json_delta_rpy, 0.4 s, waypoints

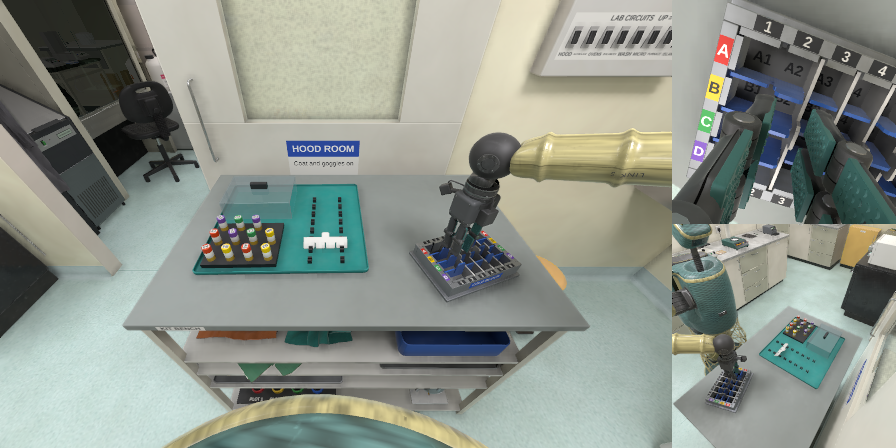R 628 -201 95, -2 -1 -100, 55 -83 -1, 24. Head 11 42. Camera 132 14 554, 74 14 -66, 19 -98 0

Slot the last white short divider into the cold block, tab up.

{"arm": {"position": {"x": 21.8, "y": 119.6, "z": 12.0}, "rotation": {"roll": 3.7, "pitch": 15.3, "yaw": 22.9}}, "head": {"pan": 0.1, "tilt": 0.0}}
